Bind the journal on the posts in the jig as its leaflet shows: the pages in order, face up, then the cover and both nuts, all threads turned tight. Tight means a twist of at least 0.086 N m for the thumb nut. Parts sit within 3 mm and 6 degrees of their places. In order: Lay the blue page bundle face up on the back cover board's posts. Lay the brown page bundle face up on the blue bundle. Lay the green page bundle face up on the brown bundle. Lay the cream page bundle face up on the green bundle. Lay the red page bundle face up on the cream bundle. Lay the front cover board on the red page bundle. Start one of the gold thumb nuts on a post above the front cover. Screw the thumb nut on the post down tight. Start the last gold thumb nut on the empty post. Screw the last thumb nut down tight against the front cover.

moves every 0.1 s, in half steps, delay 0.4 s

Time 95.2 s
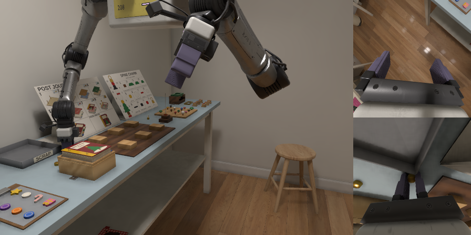C516 R384612517500600500489500599017e378516582 L499520385459583462485534593094e567527450

R528452436500432500500
R529462434501430498500
R530468432501430498500
R530472432500430500500
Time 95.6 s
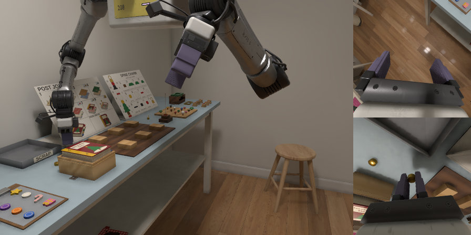C516 R388597508499600500460500592017e373514579 L499520385459583462485534593094e567527450

R529476434500430500500
R529480434500428500500
R530484437500430500500e495514430
R527488442501432498500e497510433
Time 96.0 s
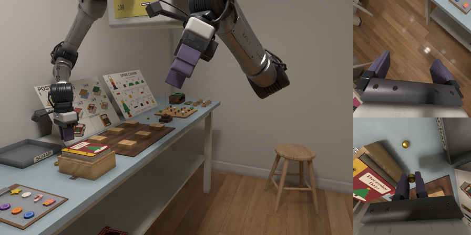C516 R393591495500600500423500564017e369516570 L499520385459583462485534593094e567527450

R524492447501434498500
R519496456500440500500
R515500467500452500500
R510502478500468500500
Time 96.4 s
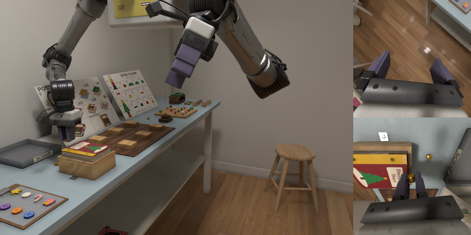C516 R400586479500600500400500509017e366520551 L499520385460583462485534593094e567527450

R504504489500482500500e492494479
R503504495500492500500
hold
hold
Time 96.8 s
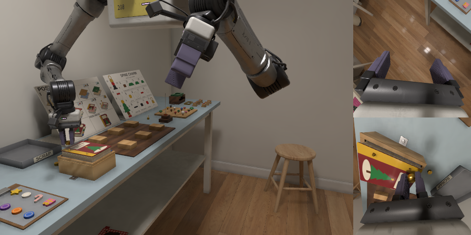C516 R403586472500600500403500474017e365520542 L499520385460583462485534593094e567526450

hold
hold
hold
hold
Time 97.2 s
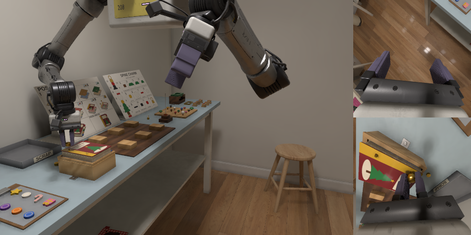C516 R404587471499600500405500469017e364519539 L499520385459583462485534593094e567527450

R500508500e496498495
R501516503e495496493
R500516500e494494490
R500512500e494494490
R500510500
R500508500
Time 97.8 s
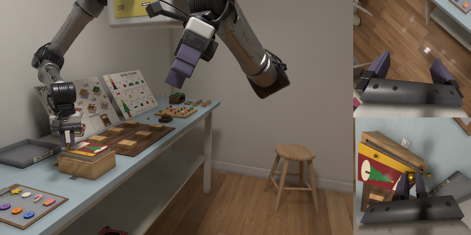C516 R404588471499600500405500469017e364519538 L499520385459583462485534593094e567527450

R500506500
hold
R500504500500498500500
hold
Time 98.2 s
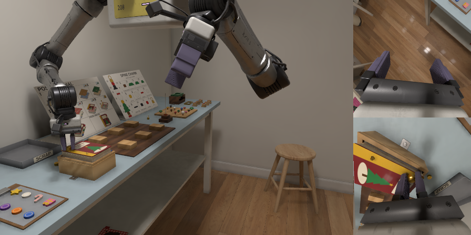C516 R404590471500600500405500469017e363518536 L499520385459583462485534593094e567527450

hold
R502504501500546500500
R504504500500592500500
R504504500500608500500
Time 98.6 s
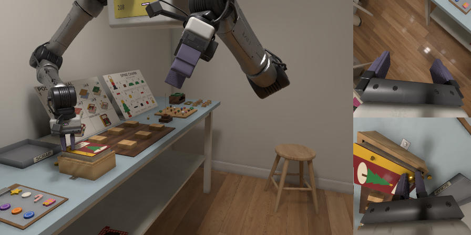C516 R404590471500600500405500468017e363518536 L499520385459583462485534593094e567527450

R505504499500610500500
R505504499500612500500e552536530
R504504498500612500500
R504504498500610500500
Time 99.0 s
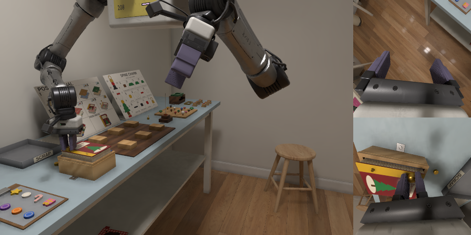C516 R405590471500600500401500511017e366521539 L499520385459583462485534593094e567527450

R503504495500610500500
R503504495500610500500e565532519
R502504497500612500500
R500504496500610500500
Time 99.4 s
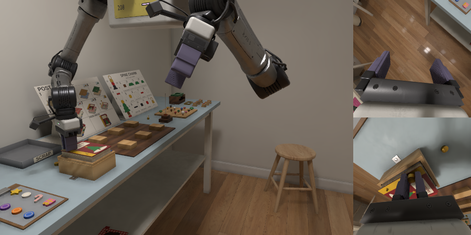C516 R405591470500600500450500586017e379529546 L499520385459583462485534593094e567527450

R500502496500610500500
R499502497500610500500e583526509
R498502496500610500500
R497502498500612500500
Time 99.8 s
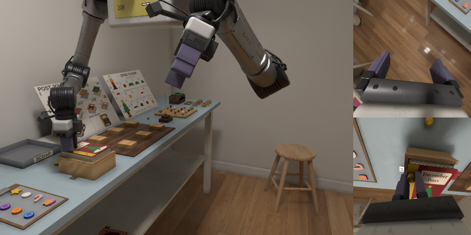C516 R405591469500600500529500596017e392535550 L499520385459583462485534593094e567527450

R497502498500612500500
R496502500500610500500
R497502501500610500500
R496502502500610500500
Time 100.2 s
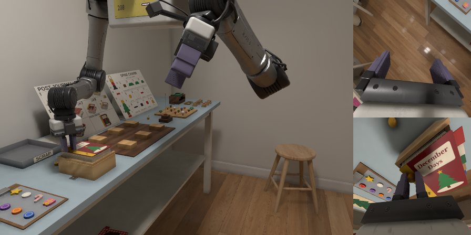C516 R405591469500600500585500553017e405539550 L499520385459583462485534593094e567527450

R496502502500610500500
R498502503500610500500
R498502503500612500500
R499502506501612498500e575486463
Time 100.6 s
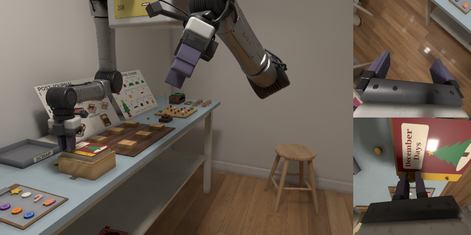C516 R404591469500600499593500463017e429542547 L499520385459583462485534593094e567527450

R499502506501610498500e538492483
R500502507500610500500e509498501
R501502505500602500510e505498503
R501502505500564500506
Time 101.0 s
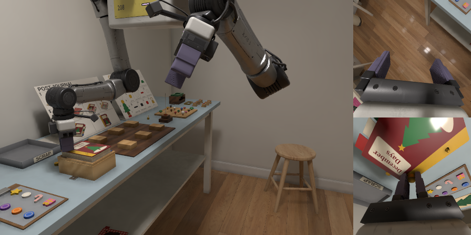C516 R403591469500600499536500407017e447540539 L499520385459583462485534593094e567527450

hold
R501502503500504500500
hold
hold
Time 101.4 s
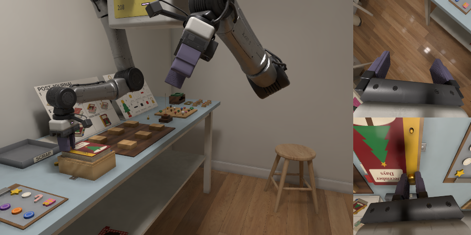C516 R403591470500600499472499404017e448539538 L499520385459583462485534593094e567527450

hold
hold
hold
R500500496500454500500e459510522
R500500496500408500500
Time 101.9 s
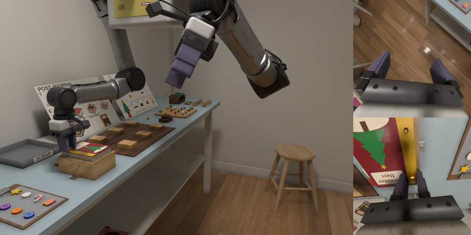C516 R403591470500600499467499406023e449539538 L499520385459583462485534593094e567526450

R498500499500392500500
R502500497500390500500
R502500497500390500500
R501498498500390500500
R503498499501392498500
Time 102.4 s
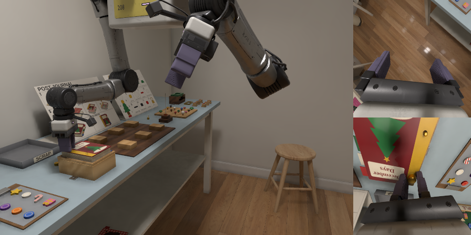C516 R403591470500600499521499402023e437541545 L499520385459583462485534593094e567527450

R503500499501392498500
R503500499500392500500
R502500501500392500500
R502500501501392498500
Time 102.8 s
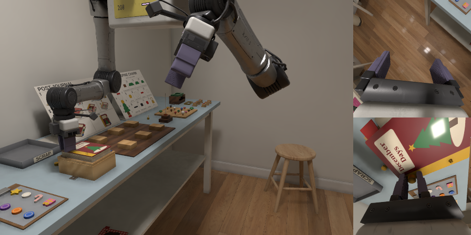C516 R404591469500600500586500449023e418541550 L499520385459583462485534593094e567527450

R502500501501392498500
R502498501498392499500
R501498503498392499500
R501498503500392500500
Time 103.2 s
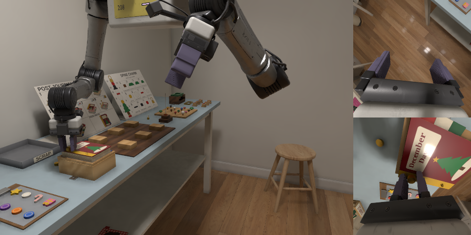C516 R405591469500600500598500519023e403539551 L499520385459583462485534593094e567527450

R499500502500390500500
R499500502501392498500
R499498502501392498500
R500498500500392500500
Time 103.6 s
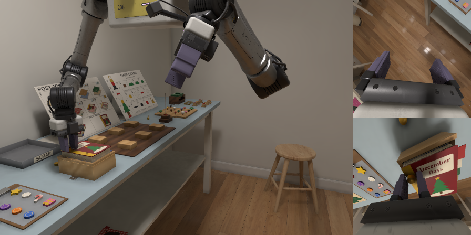C516 R405590470500600500553500585023e387533549 L499520385459583462485534593094e567527450

R499500502500392500500
R497500501500392500500
R498498499500392500500
R499498497501390498500
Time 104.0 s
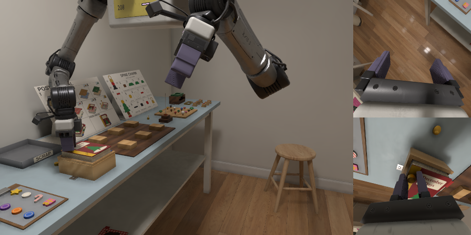C516 R405590470500600500464500593023e371525542 L499520385459583462485534593094e567527450

R498498499501392498500
R498498499500392500500e473472470
R500500500500398500500
R502500501501436498500
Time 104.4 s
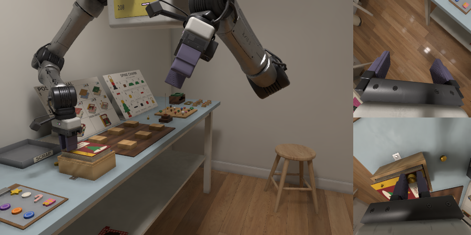C516 R405590470500600500407500537023e363518535 L499520385459583462485534593094e567527450

hold
R500500500500498500500
hold
R500500500500500500477
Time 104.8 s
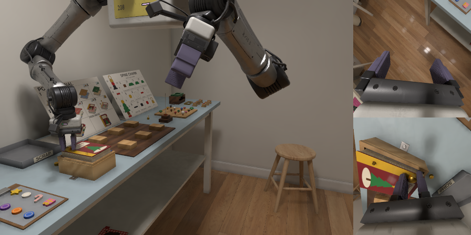C516 R404590470500600500404500472023e358513530 L499520385459583462485534593094e567527450

R500502500
hold
hold
R500500500500508500500
R501500498500546500500
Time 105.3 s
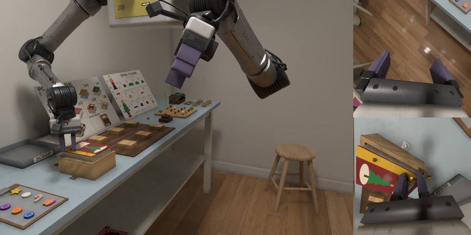C516 R404590470500600500405500468023e358512529 L499520385459583462485534593094e567527450

R501500498500586500500
R500500500498606499500
R500500500500610500500
R500500500500608500500
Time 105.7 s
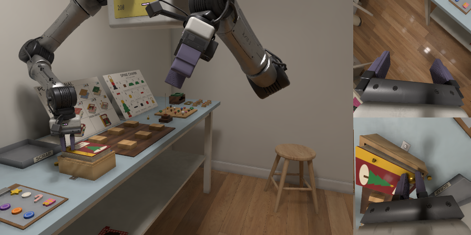C516 R404590470500600500404500471018e358512529 L499520385459583462485534593094e567527450

R501500498500608500500e540534535
R500500500500608500500
R500500500500608500500
R501500498500608500500
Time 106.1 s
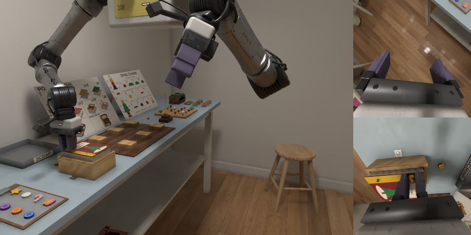C516 R404590470500600500414500551017e365520537 L499520385459583462485534593094e567527450

R501500498500608500500
R500500500500610500500
R500500500500610500500
R500500500500608500500
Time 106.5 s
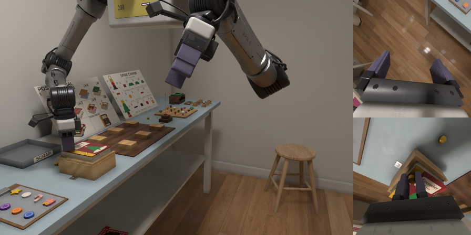C516 R404590470500600500479500598017e374527544 L499520385459583462485534593094e567527450

R502500501500608500500e572530519
R502500501500608500500
R502502501500608500500
R501502498500608500500
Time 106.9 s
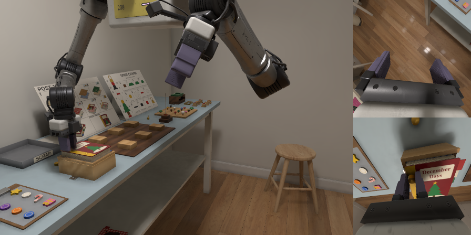C516 R404590470500600500549500587017e383531548 L499520385459583462485534593094e567527450

R501500498500608500500
R503500499500608500500
R503502499500608500500
R503502499500608500500
